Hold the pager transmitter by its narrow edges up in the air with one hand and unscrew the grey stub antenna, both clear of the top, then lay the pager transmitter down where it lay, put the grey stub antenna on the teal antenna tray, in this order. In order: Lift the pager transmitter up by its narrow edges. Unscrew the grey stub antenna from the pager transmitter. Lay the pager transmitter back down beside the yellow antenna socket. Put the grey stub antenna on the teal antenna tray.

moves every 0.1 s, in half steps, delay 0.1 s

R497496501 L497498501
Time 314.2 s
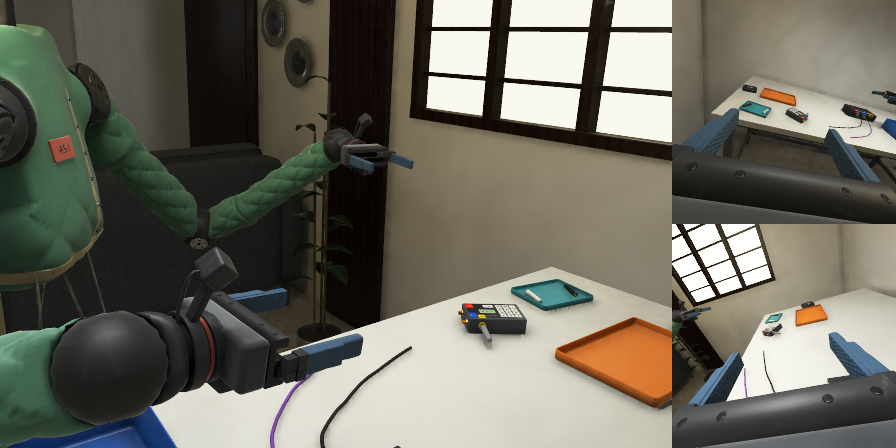C517 R497570395574511567566506425110e333591358 L534571602557507418418496443110e401635679

R497492501 L497494501
R497482503e507484498 L497484501e506488496
R499470504e507470498 L499470504e504472495
R497456503e507456498 L497456503e503458497
R497446501e508450497 L497448503e507452498
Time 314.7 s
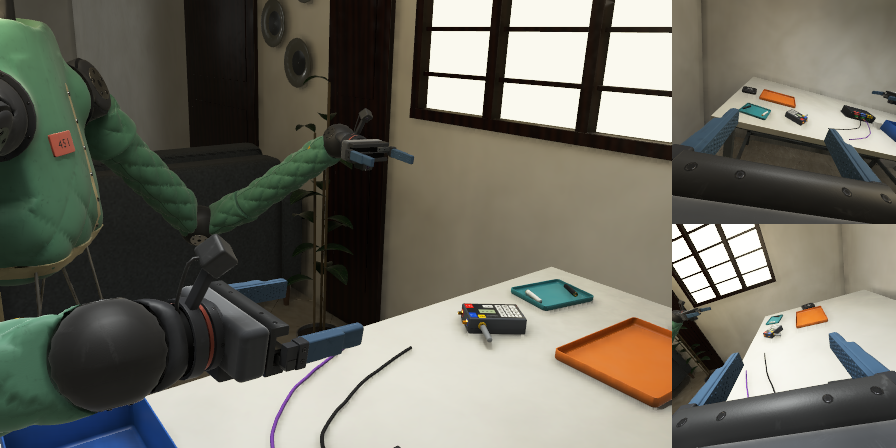C517 R497566395574511567566506425110e333588358 L534567602557507418418496443110e402633679

R497440501e508448495 L497442501e511450500
R499444502e508450495 L499446502e510452497
R497450503e508452497 L499452502e506454496
R497452503e507452498 L497454501e504456495
R497452503e507452498 L497454501e504456495
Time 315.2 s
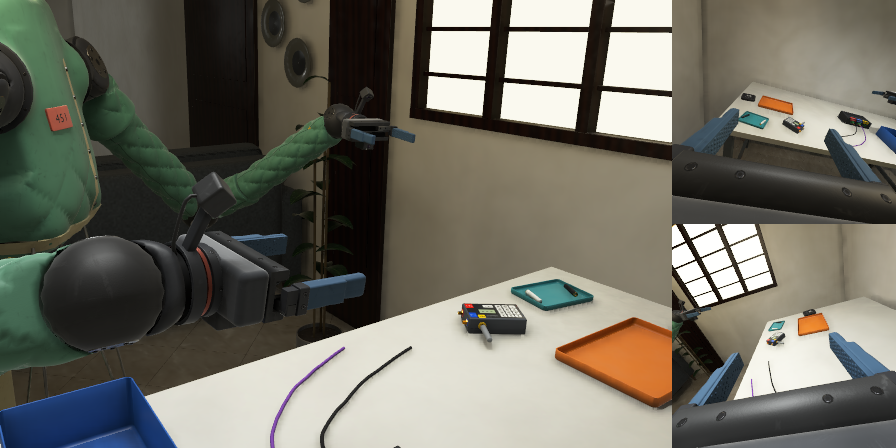C517 R497553395574511567566506426110e333576358 L534554602557507418418496443110e402621679

R497450501e508452497 L497452503e506456496
R497450501e508452497 L499452504e505456498
R497456501e508456497 L497456503e505458498
R499456504e508456497 L497456501e506458496
R499456504e507456498 L497456501e504458495
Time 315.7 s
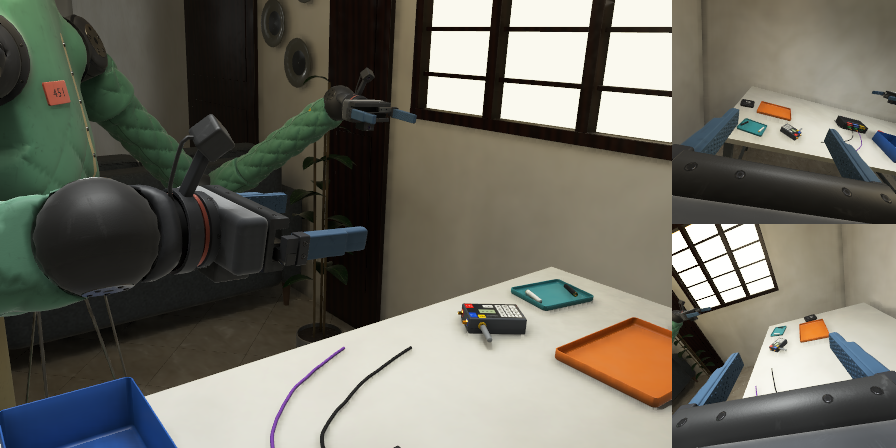C517 R497542395574511567566506425110e333565358 L534542602557507418418496443110e402609679

R497452503e507454498 L497456501e504456495
R497456501e507454498 L497460503e502458494
R497466501e507458498 L497468503e500464494
R497482503e507476498 L499482504e500480494
hold
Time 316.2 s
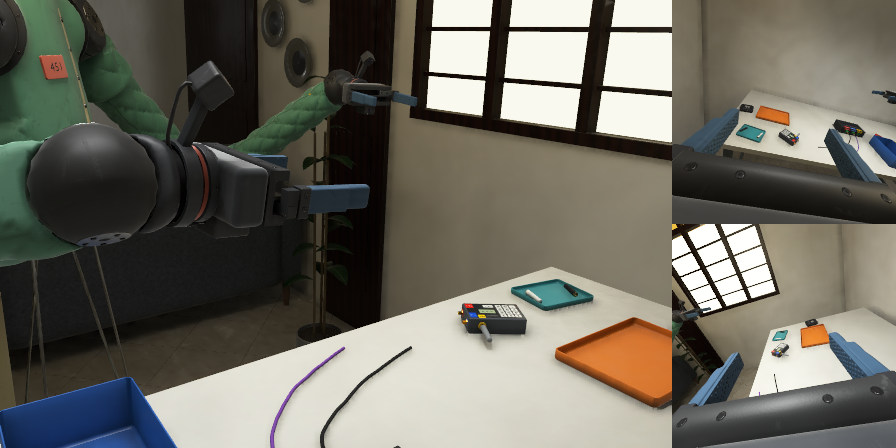C517 R497533395574511567566506426110e333554358 L533533602557507418418496443110e401599679

hold
L497496501
L497496501
R497496503500500500460 L497496501500500500485
R499498513502500501460 L500502494501498503500
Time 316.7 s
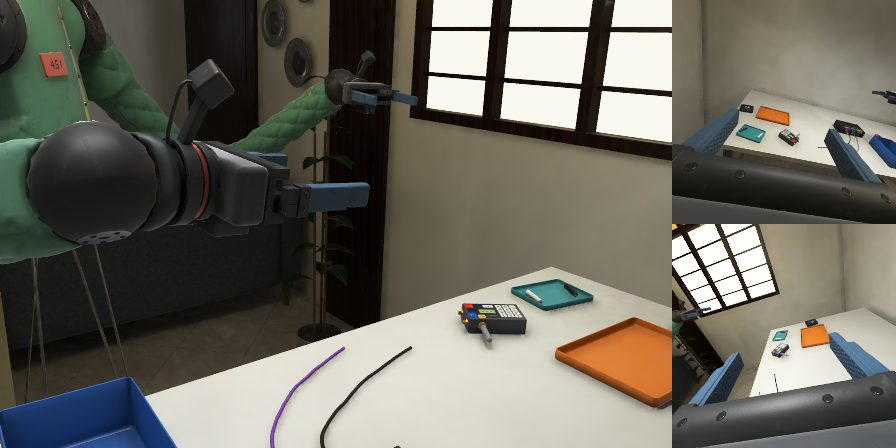C517 R497533395574511567566506425110e332553358 L534533602557507418418496443110e401598679

R505500526505500504460 L505510482502494505500
R514504553509498510460 L511526459505490508500
R523510578515498517462 L520538437508484514500
R530514595518498520500e548442469 L525550420510482519500e537508461
R531516602519498522500 L526550416512480520500e545514445
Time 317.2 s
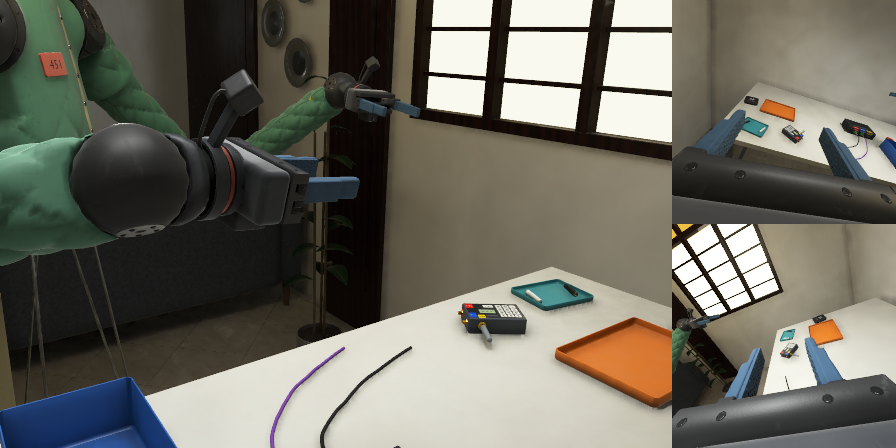C517 R501535407572512568566518427042e336549356 L537540592563515424424492436095e404598677

R532516607521498523500 L527554414514478520500e548520431
R530516606519498522500 L526554416513478522500e548522422
R526512594518498520500 L521546424510480519500
R521508579515498517500 L516536437509484516500
R515506566512498513500e563456488 L513532449508486514500
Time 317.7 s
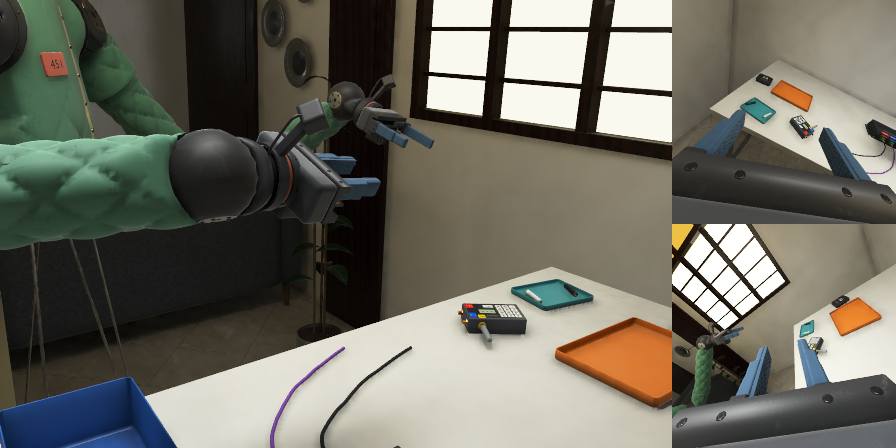C517 R509540432568513572562542434036e351533349 L545554571571534438438487422095e414603661

R513504561511498511500e561460492 L512526453508488512500
R510506551509498510500e553472495 L511524461507490509500
R510504547509500510500e548488499 L509522465505490508500
R509504544509500510500e542502501 L509522465505490508500
R509502544509500510500e542520508 L509520465505490508500
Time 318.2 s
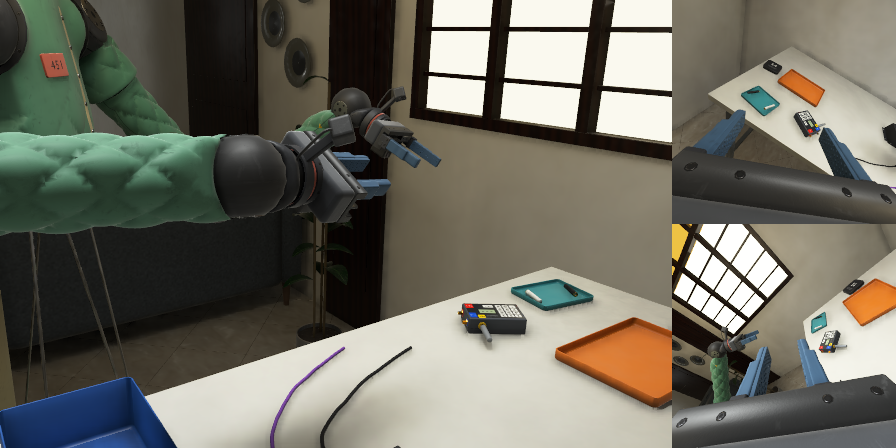C517 R513543446566513574557554439036e364524347 L548561560573544447448486416095e420606648

R508504546509498510500e541530510 L508520462505490508500
R510504551509498510500e546540514 L509524461505490510500
R512506552509498510500e547544516 L511524459506490511500
R513504554511498511500e547542516 L511526459506490511500
R518508565512498513500e556552522 L514532447508486514500
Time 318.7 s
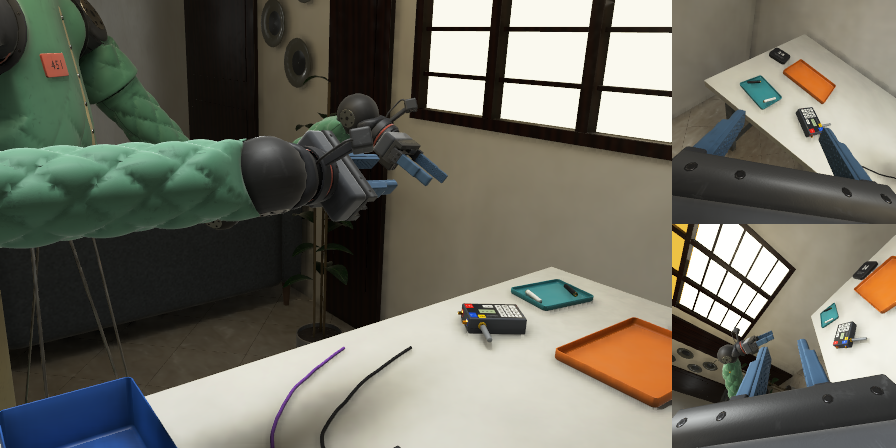C517 R517545458564513576553564444036e373530349 L552568549573553456456486411095e425607637

R522512581515498517500e569568531 L518544432511482517500
R522510577515498517500e566568534 L522548416512480520500e551480419
R516506558512500513500e549550528 L521552414511480521500e571452455
R507500533521504528500e533518515 L520548415511478521500e588426483
R498496516543508555500e523488502 L520550420512478520500e592418478
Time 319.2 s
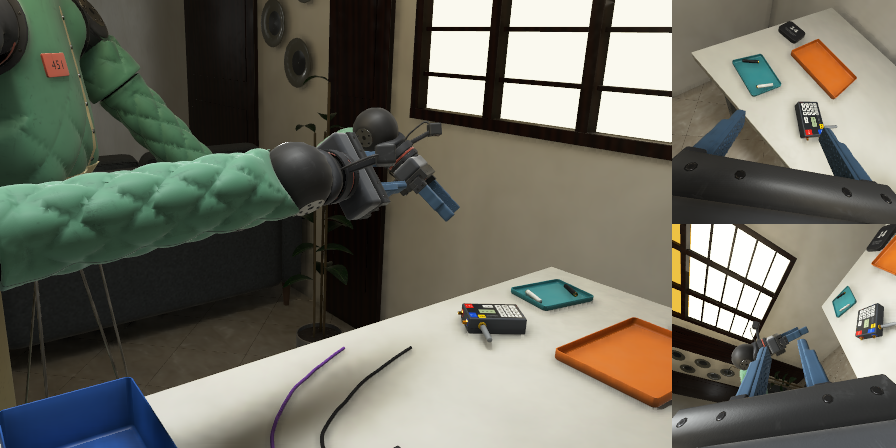C517 R522548474561512578544577454036e387541355 L558580530568568473474488404095e436603621

R496494505562512578500e517472496 L520550415514478520500e585422452
R496496500566512584500 L519550417513480522500e579426434
R497496501566512584500 L518548415511480521500e583414431
R497496501566514584500 L518546421510480519500e579404434
R499496504566514584500 L516536437509484516500e566410440
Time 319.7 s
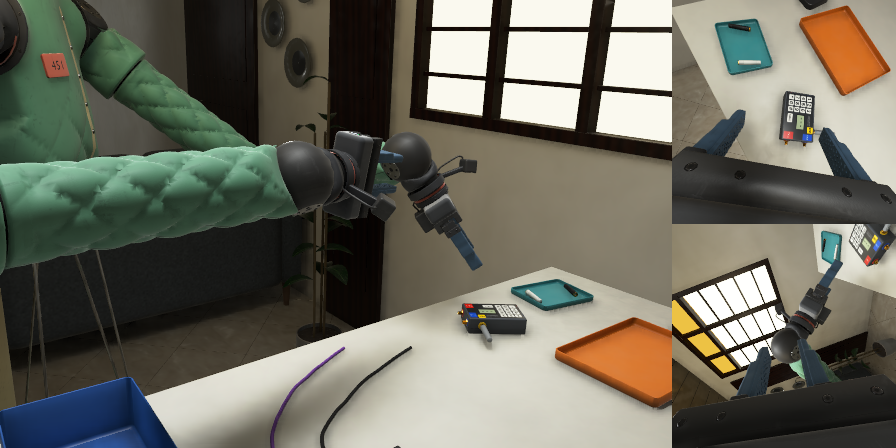C517 R522548475561512578477597503036e390533354 L564594508558581494494496400095e457583612

R497494503568514584500 L508522456506490513500e548428448
R497496503550510565500 L504510480503494508500e526458465
R497494503524504531500 L498500493e513480477
hold
L497496501
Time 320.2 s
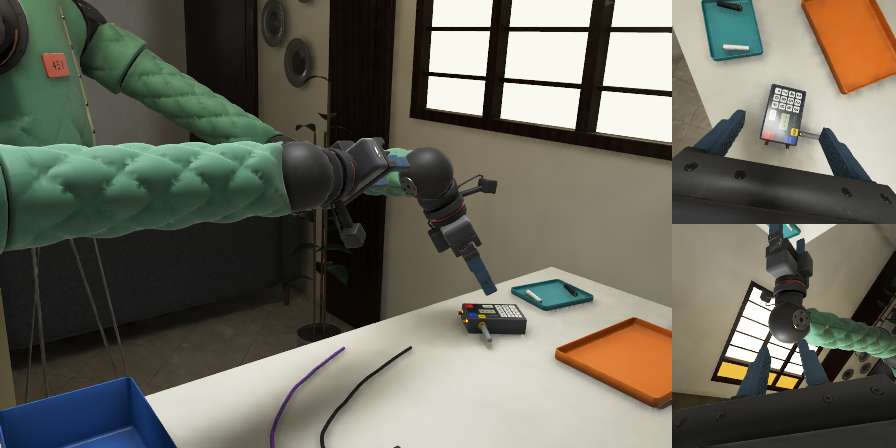C517 R522548475561512578435564541036e392527352 L566600500552586502502501400095e467568604

hold
hold
hold
R496494505 L497494503
R495492507 L496494505
hold
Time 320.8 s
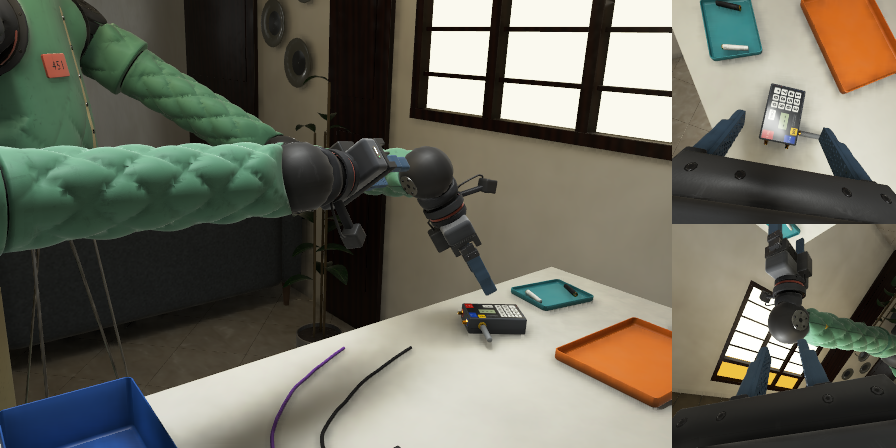C517 R522548475561512578435564541036e391527352 L566599499552586501502501400095e468568604

hold
hold
R499498502526506534500 L504506500e509482488
R499498502553510568500 L513518499e518466492
R499498502567514586500 L527536502e523456490
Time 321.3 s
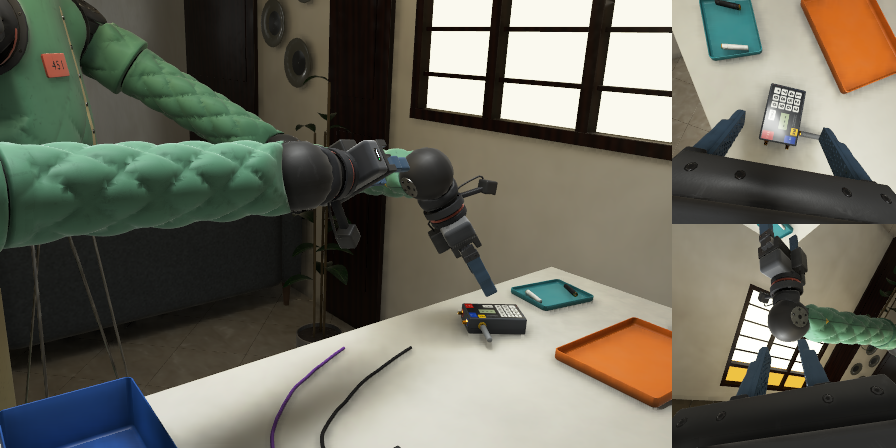C517 R522547476561512578428549549036e392526352 L567601499552586501502500400095e468567604

R499500502567514586500 L536552501e524454482
R499498502567514586500 L538558502497502501500e521460474
R498498499566512584500 L534552500e509480465
R498496499568512584500 L527542502
R497496501566512584500 L517532500
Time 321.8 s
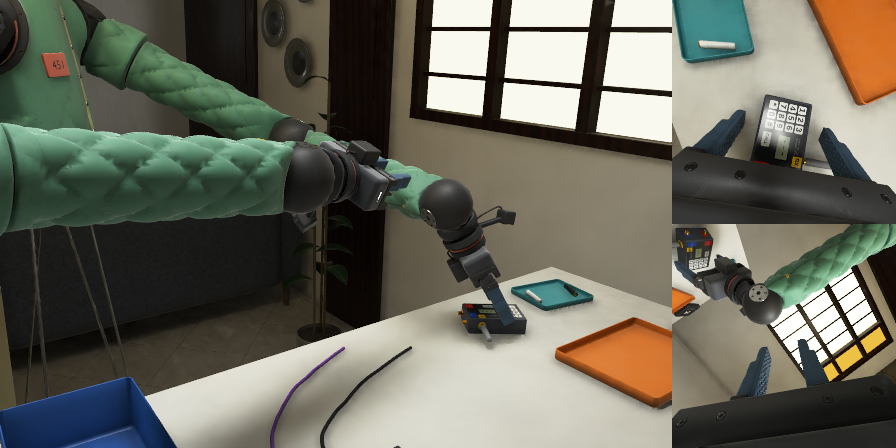C517 R522548475561512578433456559036e394520352 L576614499551586500501500400095e473558603

R497498503568514584500 L510520502
R497496503564512578500 L506510502
R497498503539508549500 L501502503
hold
R497498503501500503500
